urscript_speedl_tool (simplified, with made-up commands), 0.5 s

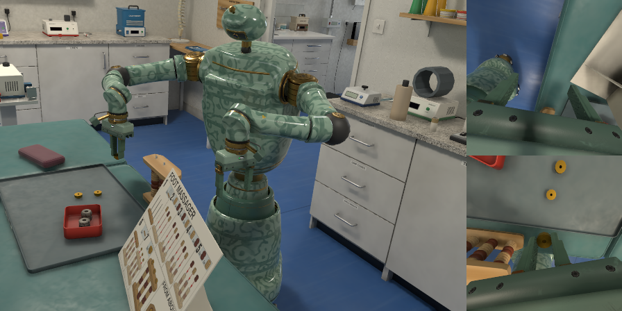R -357 607 1451, -1 100 0, -82 -1 57, 24. L 48 568 1158, 1 100 -1, -82 1 -57, 88. Base. Camera 1463, 3 37 93, 100 -8 0

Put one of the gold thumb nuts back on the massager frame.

right: speedl(in_tool([-0.063, -0.159, -0.104, 0.01, 0.01, -1.86]), a=5)
right: rq_move(208)
left: speedl(in_tool([0.000, 0.000, 0.000, 0.00, 0.00, 0.00]), a=5)
left: rq_move(52)
set_base([0.000, 0.000, 0.000])
